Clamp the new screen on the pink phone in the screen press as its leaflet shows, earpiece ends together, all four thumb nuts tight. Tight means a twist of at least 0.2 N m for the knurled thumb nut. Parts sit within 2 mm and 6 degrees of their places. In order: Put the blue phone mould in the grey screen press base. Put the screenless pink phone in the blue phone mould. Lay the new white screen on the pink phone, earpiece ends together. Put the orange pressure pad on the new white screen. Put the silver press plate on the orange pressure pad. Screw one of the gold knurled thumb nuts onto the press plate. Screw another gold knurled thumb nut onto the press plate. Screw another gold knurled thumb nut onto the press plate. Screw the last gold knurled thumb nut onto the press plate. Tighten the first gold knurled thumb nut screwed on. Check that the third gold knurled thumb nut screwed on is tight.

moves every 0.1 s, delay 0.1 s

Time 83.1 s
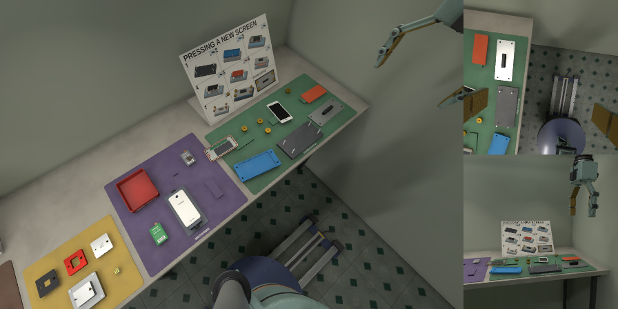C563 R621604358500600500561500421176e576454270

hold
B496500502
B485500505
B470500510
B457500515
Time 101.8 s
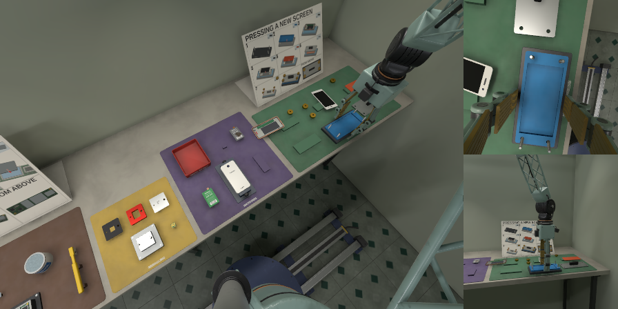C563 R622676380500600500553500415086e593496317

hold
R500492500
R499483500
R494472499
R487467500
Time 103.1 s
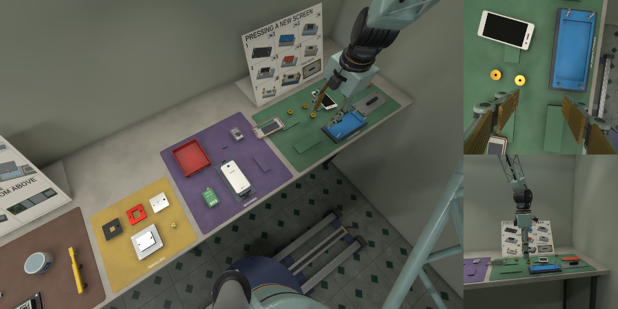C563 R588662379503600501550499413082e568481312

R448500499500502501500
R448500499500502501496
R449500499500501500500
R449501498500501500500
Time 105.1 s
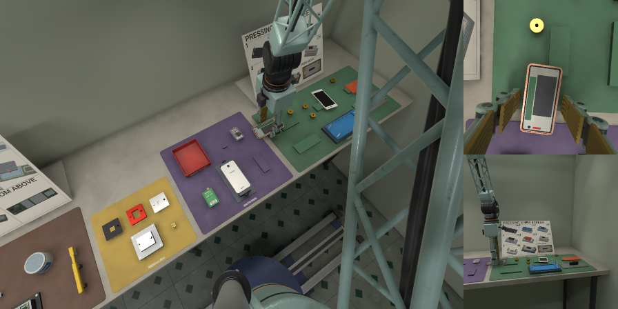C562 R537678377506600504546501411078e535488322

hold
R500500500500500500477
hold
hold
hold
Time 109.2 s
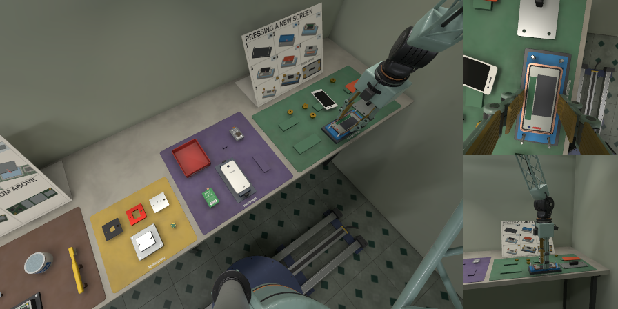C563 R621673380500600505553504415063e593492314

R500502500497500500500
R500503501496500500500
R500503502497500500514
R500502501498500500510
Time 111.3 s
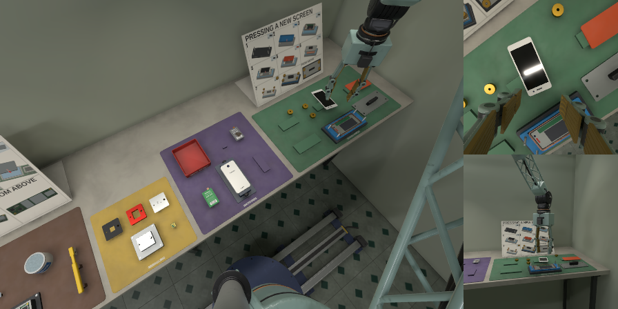C562 R611662406504600492599495487074e581502326

R488506531498470501500
R490519525498477501500
R494532517499485501500
R497532508501492500500
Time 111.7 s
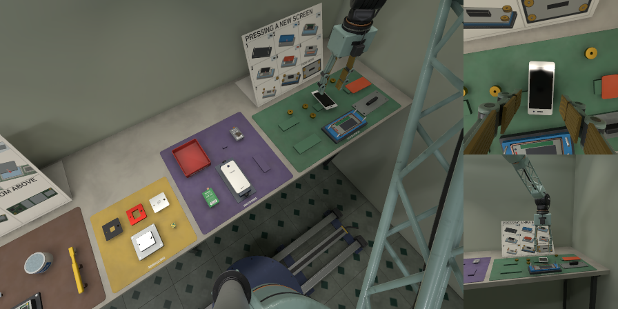C563 R606665419506599489596498529074e577513335

R499522503
R500510500
hold
hold
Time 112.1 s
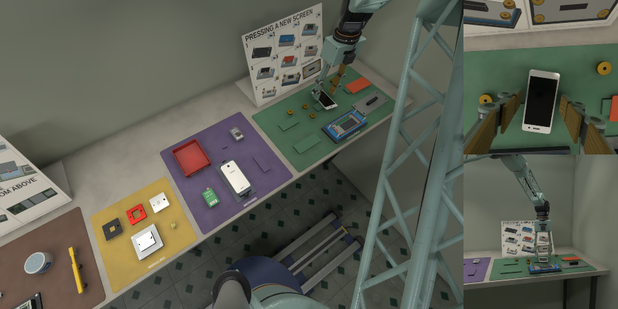C563 R605675421507599489593498536074e576520339

hold
R501505500
R501510500501501501500
R500509500
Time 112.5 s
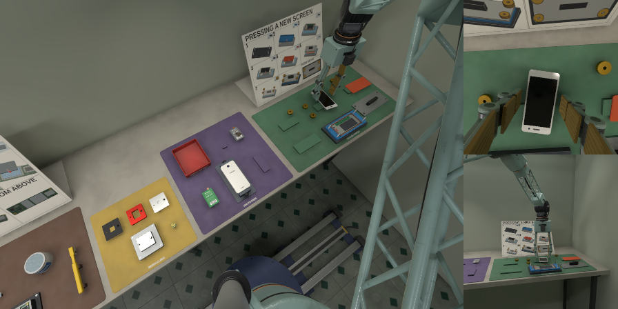C562 R606676421507599490593497536074e577520339

R500504500
hold
R500500500500500500478
hold
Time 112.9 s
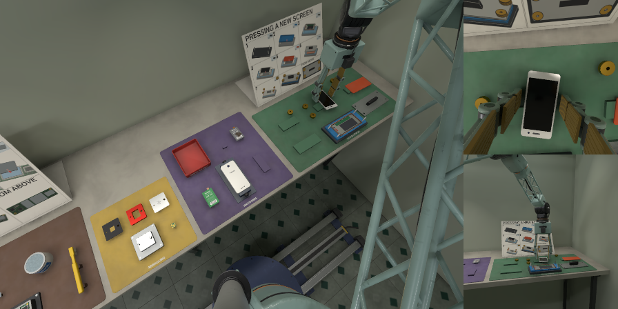C563 R606678421506599491594498535074e577521339

hold
hold
hold
hold
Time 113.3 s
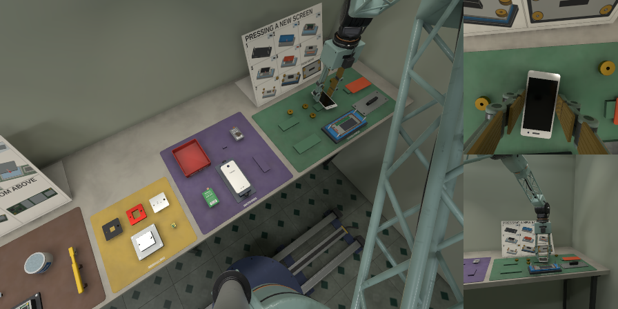C563 R606678421506599491594498535059e577521339

R500499500
R500492500500500500490
R501481500
R502467496501504500500
R504460490501509500500
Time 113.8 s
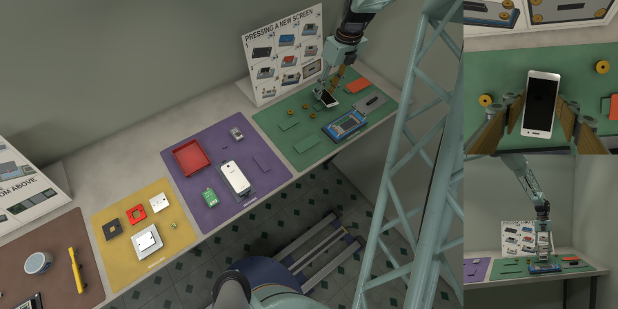C563 R606673421506599491594497535059e577519338

R509468479502519500500
R514484471502529500500
R516496466502534500500
R516499465502534500500
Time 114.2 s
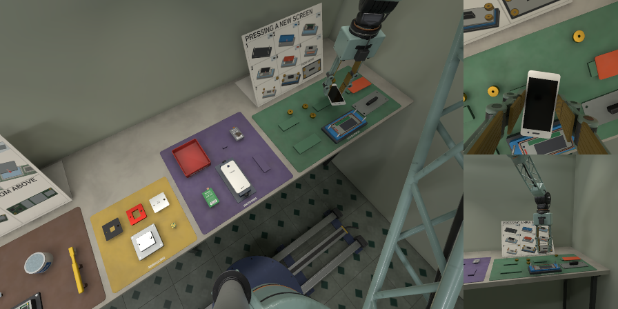C563 R610662411504600494600496502059e579505329

R516500464502534500500
R516499466502533500500
R515499465502533501500
R515499466501533501500
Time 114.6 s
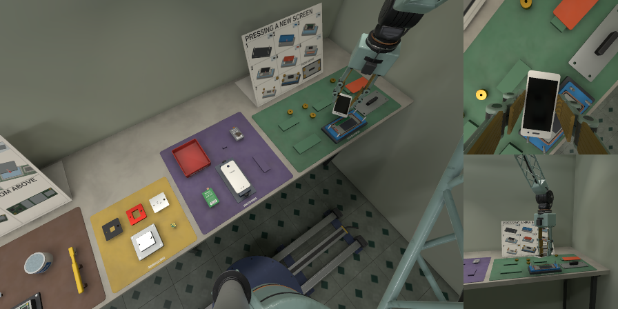C563 R617662396502600498588497452059e585496320

R515501467501532501500
R514502471501529501500
R510508479500520501500
R505512489499510501500
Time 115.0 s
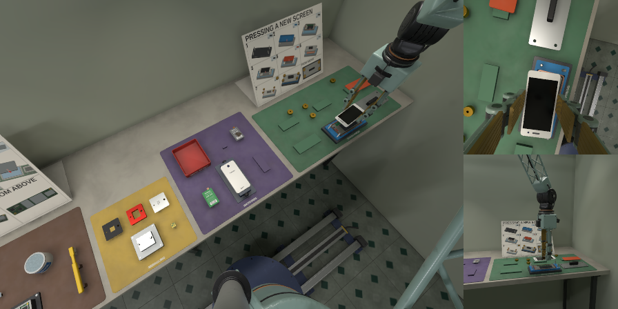C562 R623663383500600501557501418059e590490312

R501510497499504500500
hold
R500500500
hold
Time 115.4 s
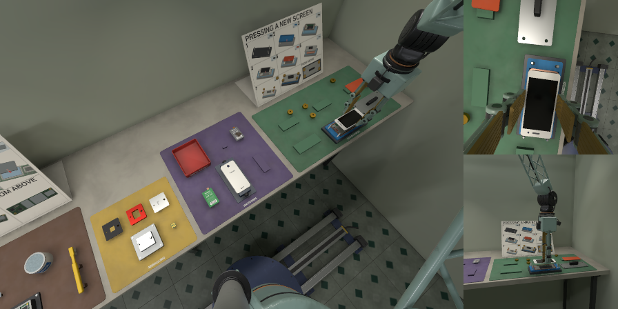C563 R624666381500600500552500415059e592491312

hold
hold
R500505500500500498500
R500510500499500497500
R500514500499500496500
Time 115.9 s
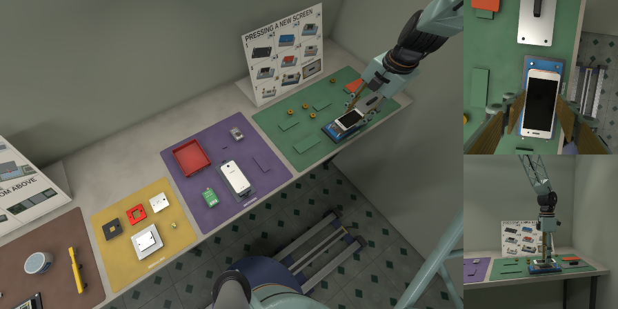C562 R624667381500600500552500415059e592491313

R500514500499500495500
R500511500
R499507500
R498503500
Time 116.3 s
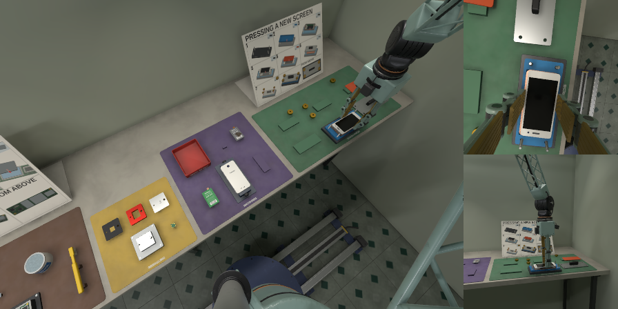C563 R624672381506600499552496415059e591494316

R497501501
R499501500500500502500
R500501500501500503500
R501502500501500504500
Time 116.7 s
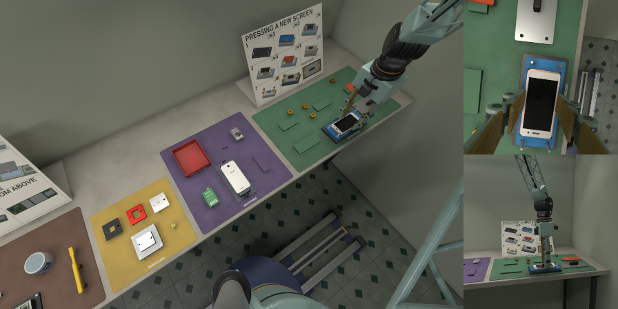C563 R623673381505600499552496415059e591495317

R501502500501500504515
R501502500500500503511
R501501500500500501500
hold
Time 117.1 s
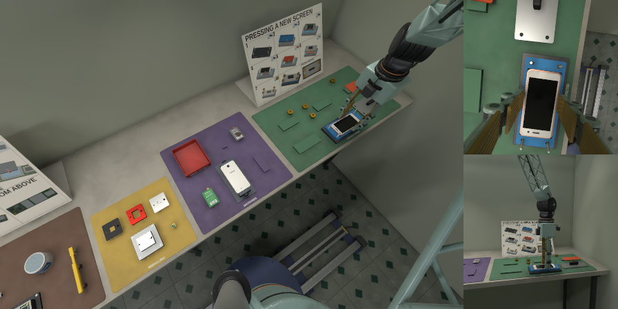C562 R623674381500600500552500415071e593496316

hold
hold
hold
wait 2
R500492499
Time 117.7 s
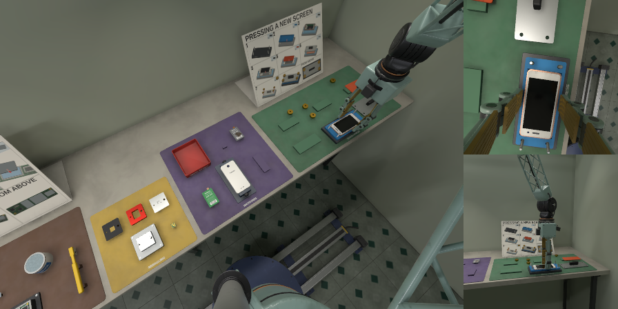C563 R623674381500600500553500415070e594496316

R501483501
R504473507
R508471516
R515479529
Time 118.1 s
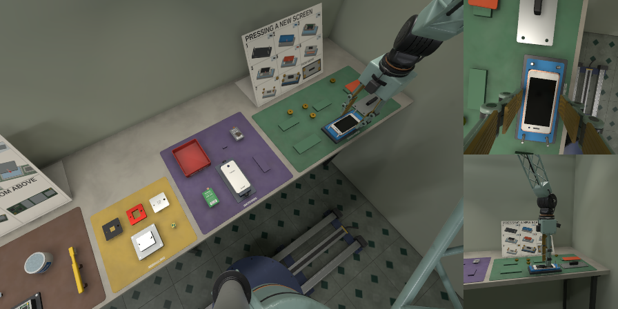C563 R624668382501600500553500415070e592492314

R521492541500501500500
R523502548
R523501548500501500500
R524501548
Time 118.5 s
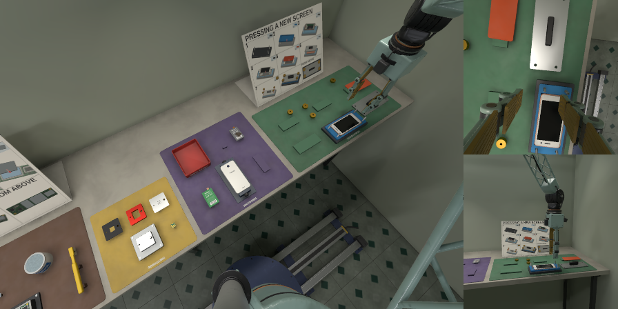C563 R632662398500600499552499414070e595499318

R525502548
R524502548502501499500
R524502548
R524505548503501499500
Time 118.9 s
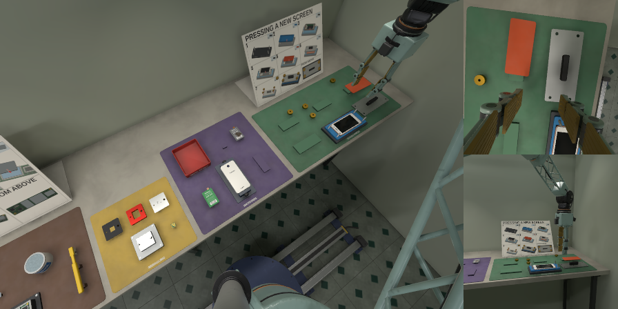C563 R642661418499600497551498414070e600516328

R523509545
R518521536
R512532525
R506532513
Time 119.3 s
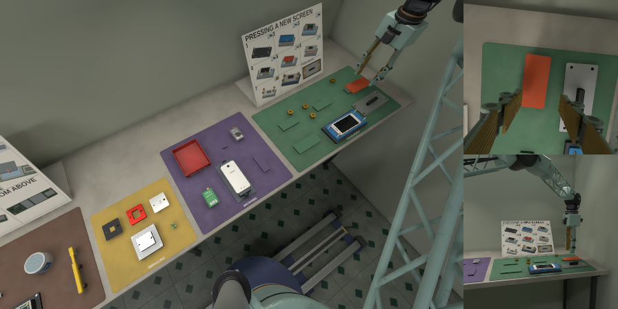C563 R651665436499600498550499413070e605540338

R502523505
R500511501
hold
hold
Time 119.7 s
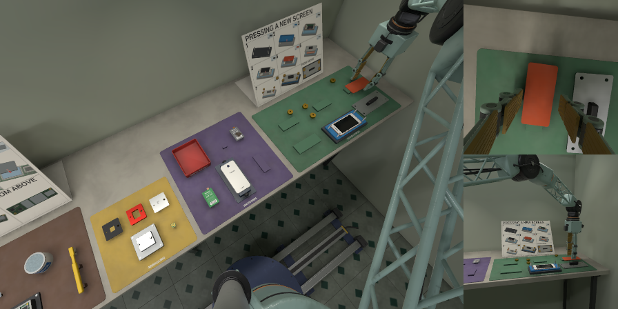C563 R653675439499600499550499413070e607548340

hold
R501506503
R502510505
R501510504
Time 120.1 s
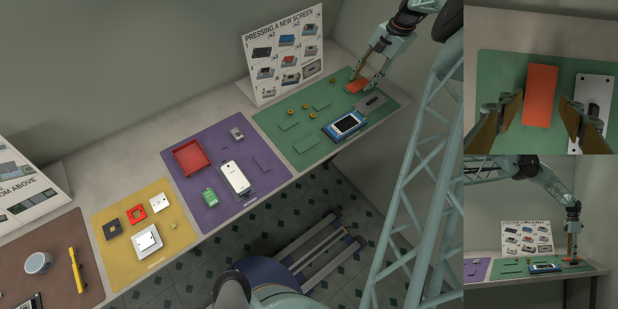C562 R653675440500600500550500413070e607548341

R500504501
hold
hold
hold
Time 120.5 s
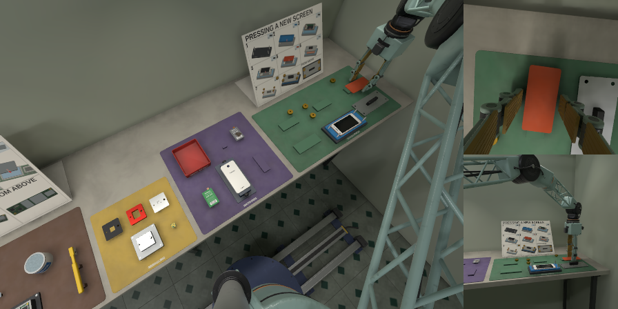C563 R654678441500600500550500413070e607551341

hold
R500500500500500500479
hold
hold
hold
